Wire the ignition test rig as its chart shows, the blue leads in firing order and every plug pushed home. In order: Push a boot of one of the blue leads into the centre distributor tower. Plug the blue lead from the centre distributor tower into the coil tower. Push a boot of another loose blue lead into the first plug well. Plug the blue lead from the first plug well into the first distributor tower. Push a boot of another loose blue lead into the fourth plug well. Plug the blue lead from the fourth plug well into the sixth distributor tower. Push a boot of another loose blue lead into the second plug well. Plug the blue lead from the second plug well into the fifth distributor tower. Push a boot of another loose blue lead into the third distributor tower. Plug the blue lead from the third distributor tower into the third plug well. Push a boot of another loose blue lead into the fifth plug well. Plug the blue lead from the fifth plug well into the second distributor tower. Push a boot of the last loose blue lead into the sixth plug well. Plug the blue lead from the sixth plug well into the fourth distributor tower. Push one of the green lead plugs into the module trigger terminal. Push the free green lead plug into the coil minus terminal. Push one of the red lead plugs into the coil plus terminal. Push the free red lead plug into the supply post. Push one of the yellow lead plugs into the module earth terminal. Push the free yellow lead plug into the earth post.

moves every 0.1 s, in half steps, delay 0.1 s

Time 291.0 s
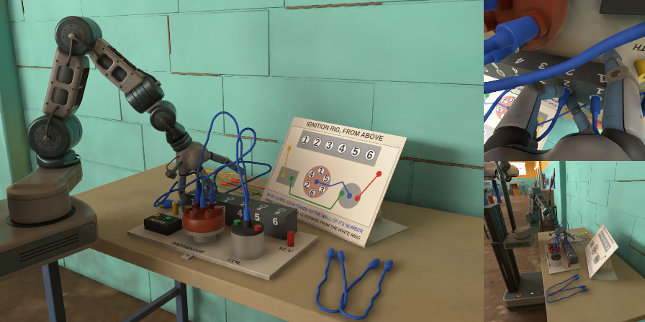C516 R476609572547587517474495596009t500487656i600500655m500515657r400500655e397500556

Rt500491502i520500486m500507500r482500488
Rt500491502i519500485m500508501r486500489
R500500498i515500486m500505501
Ri511500489m500501500
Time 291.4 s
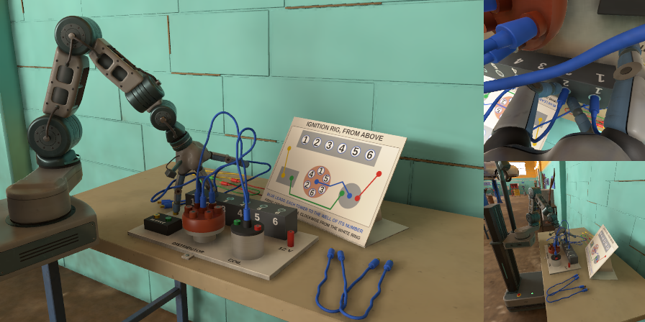C516 R476609572546587517474495596025t500478657i623500639m500522657r378500640e397500557

R500498498
R500486500i503500497
R500468500i501500499
R500444500t500502500i501500500
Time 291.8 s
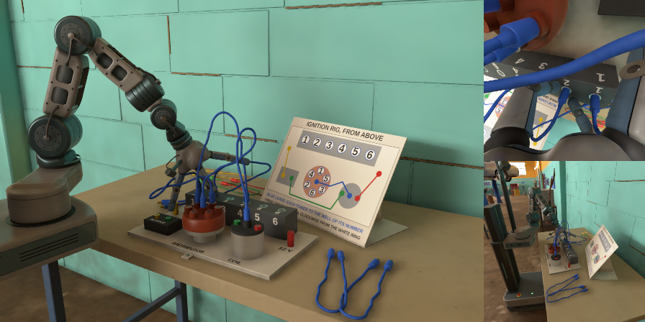C516 R476607572546587517474495596027t500476658i630500632m500522657r376500638e394499556

R504426502498498500500i498500502
R513414507494492501500i497500503
R523410514491488505500i497500503
R535410528491486511500i497500503
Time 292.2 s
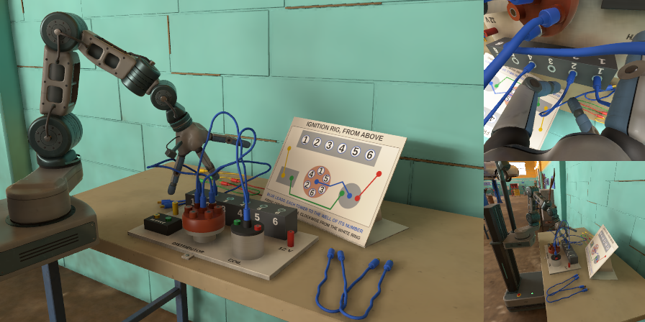C516 R477591573545588516471498596025t500478658i627500635m500522657r376500638e387497557

R544414545490484517500
R546424563489488525500i498500502
R538440580488496533500
R514466596490512535500i499500501
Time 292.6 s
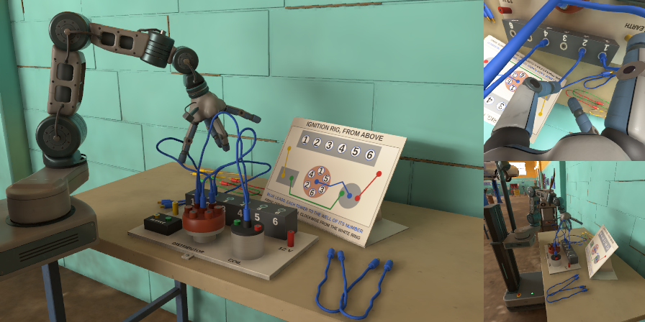C516 R485575581533593513463500593025t500478658i625500637m500522657r376500638e394498558

R487494603492530533500
R462526593495554530500
R448552573497574524500
R441572546500586518500i506500495e498524534
